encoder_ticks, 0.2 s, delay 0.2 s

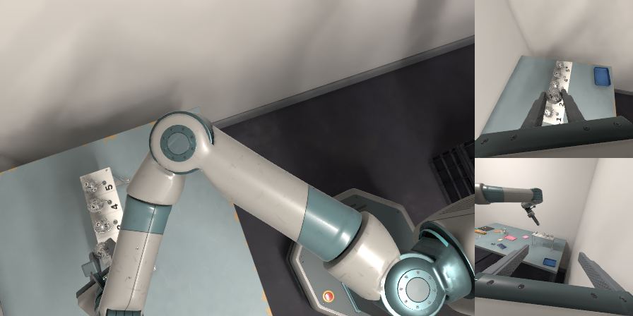R joints 61 21 -29 76 -68 85 -53, 686 -30 524, -14 95 -27, 99 14 -1, 128. L joints 98 28 103 111 -61 -94 -128, 366 746 332, 58 15 -80, 25 -97 0, 39. Torso joints 885. Camera 232 466 1349, 20 -9 -98, -42 -91 0
2746,2290,1716,2908,1274,3017,1442,128,3166,2369,3218,3316,1355,978,591,39,885

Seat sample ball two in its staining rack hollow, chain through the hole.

2746,2290,1716,2908,1274,3017,1442,128,3138,2380,3272,3301,1388,1003,573,34,886
